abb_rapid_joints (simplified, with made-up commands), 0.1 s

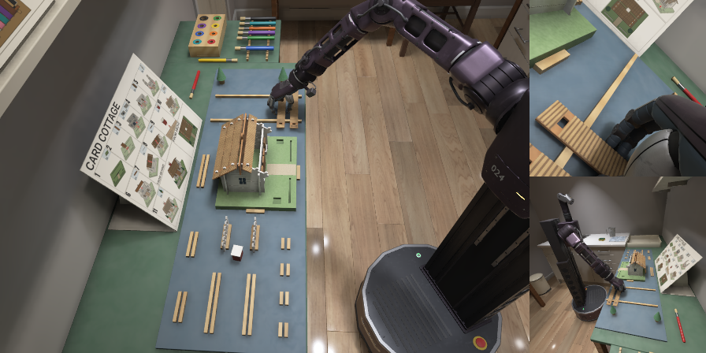R joints -35 106 -25 77 19 5 106, 366 -606 26, 0 0 -100, 91 -41 0, 24, tips 13 21 104, 20 58 105, 5 58 105, -8 34 56, -18 33 50. Torso joints 694. Base. Camera 709 240 877, -18 -58 -80, -93 36 -5
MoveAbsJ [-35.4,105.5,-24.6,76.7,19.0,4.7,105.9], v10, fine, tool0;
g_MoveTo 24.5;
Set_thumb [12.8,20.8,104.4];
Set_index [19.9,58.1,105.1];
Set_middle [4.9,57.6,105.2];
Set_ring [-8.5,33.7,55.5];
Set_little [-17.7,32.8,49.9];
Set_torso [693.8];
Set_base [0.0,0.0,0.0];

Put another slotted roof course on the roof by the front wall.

g_MoveTo 8.5;
Set_thumb [12.8,22.8,104.5];
Set_index [19.4,56.1,105.0];
Set_middle [5.4,55.5,105.3];
Set_ring [-8.5,33.7,55.6];
Set_little [-17.4,32.8,50.0];
Set_base [0.0,0.1,0.0];
